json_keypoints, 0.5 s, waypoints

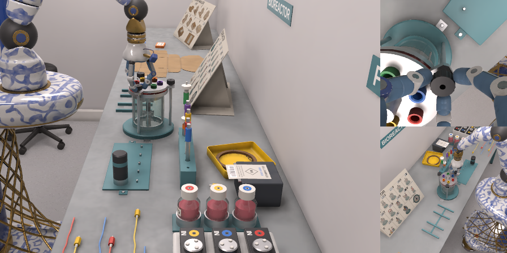R 419 62 193, 0 0 -100, -95 -30 0, 27, tips 0 -23 146, 19 10 146, -17 10 146. Base. Camera 705 -1297 668, -7 91 -41, 100 9 3
{"arm": {"points": [419.7, 61.7, 312.6, 441.9, 69.3, 192.6, 396.7, 54.9, 192.7], "thumb": [0.0, -23.2, 146.0], "index": [19.4, 9.8, 146.4], "middle": [-17.4, 10.3, 146.1]}, "base": [0.0, 0.0, 0.000]}

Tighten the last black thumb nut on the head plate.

{"arm": {"points": [419.7, 62.5, 317.8, 429.7, 85.4, 197.7, 408.8, 39.4, 197.9], "thumb": [0.0, -23.3, 146.8], "index": [20.6, 11.0, 146.4], "middle": [-20.5, 11.9, 146.0]}, "base": [0.3, 0.0, 0.000]}
